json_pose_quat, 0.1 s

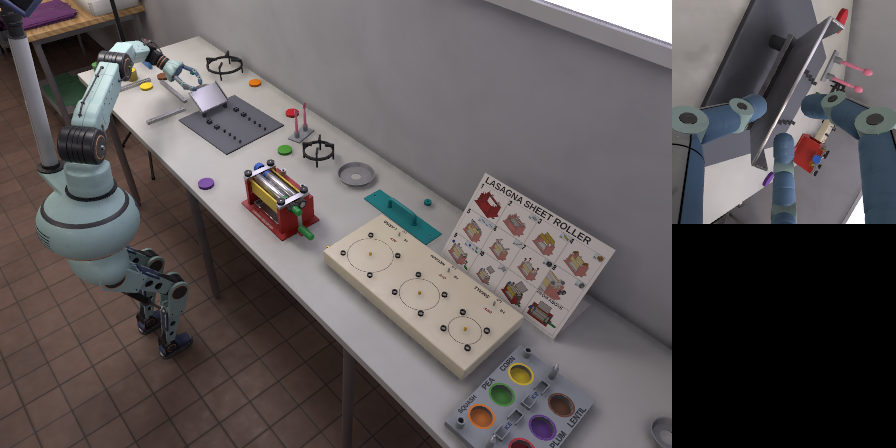R 577 293 106, 40 -75 -54, 1 -58 81, 31, tips 0 -24 146, 21 12 146, -20 11 146. Base. Camera -445 -1597 1250, 51 51 -69, 71 -70 0
{"arm": {"position": [0.577, 0.293, 0.106], "rotation": [0.447, 0.871, 0.096, 0.177], "gripper": 0.031, "thumb": [0.000, -0.024, 0.146], "index": [0.021, 0.012, 0.146], "middle": [-0.020, 0.011, 0.146]}, "base": [0.000, 0.000, 0.000]}

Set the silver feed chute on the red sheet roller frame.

{"arm": {"position": [0.588, 0.274, 0.091], "rotation": [0.445, 0.874, 0.094, 0.175], "gripper": 0.032, "index": [0.021, 0.012, 0.147], "middle": [-0.021, 0.012, 0.146]}}
